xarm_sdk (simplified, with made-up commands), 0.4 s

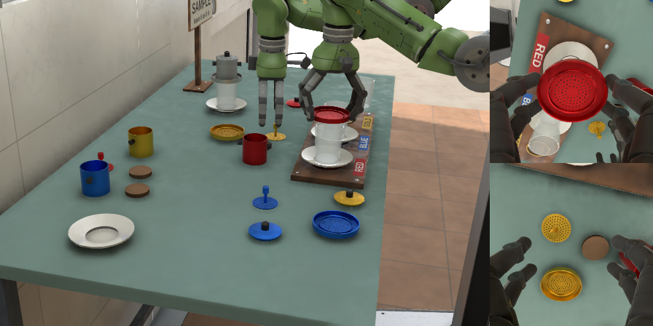R 456 -142 72, -1 0 -100, 0 100 0, 91, tips 19 -54 147, 18 53 146, -18 53 146, -18 -53 146. L 335 11 132, 1 1 -100, 99 12 1, 72, tips 18 45 147, 18 -42 146, -18 -42 147, -18 44 146. Base. Camera 502 1207 557, 1 -91 -42, -100 -2 2
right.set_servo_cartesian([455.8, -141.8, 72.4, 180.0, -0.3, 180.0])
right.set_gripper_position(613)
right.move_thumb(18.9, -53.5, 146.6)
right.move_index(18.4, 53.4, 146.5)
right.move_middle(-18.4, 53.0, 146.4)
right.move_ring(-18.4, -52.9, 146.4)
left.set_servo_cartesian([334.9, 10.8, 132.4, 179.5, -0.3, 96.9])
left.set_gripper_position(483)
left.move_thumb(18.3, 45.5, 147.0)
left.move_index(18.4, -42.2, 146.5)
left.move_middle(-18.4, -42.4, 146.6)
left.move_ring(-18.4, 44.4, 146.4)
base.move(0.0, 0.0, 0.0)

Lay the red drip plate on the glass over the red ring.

right.set_servo_cartesian([456.0, -141.4, 72.4, 180.1, -0.1, 180.0])
right.set_gripper_position(616)
right.move_thumb(18.8, -53.7, 146.6)
right.move_index(18.4, 53.8, 146.3)
right.move_middle(-18.4, 53.4, 146.3)
right.move_ring(-18.4, -53.3, 146.4)
left.set_servo_cartesian([333.1, 8.4, 130.3, 179.9, 0.0, 96.9])
left.set_gripper_position(382)
left.move_thumb(18.2, 42.5, 147.0)
left.move_index(18.4, -32.6, 145.7)
left.move_middle(-18.4, -33.5, 145.8)
left.move_ring(-18.4, 31.4, 145.3)
base.move(0.1, -0.1, 0.0)
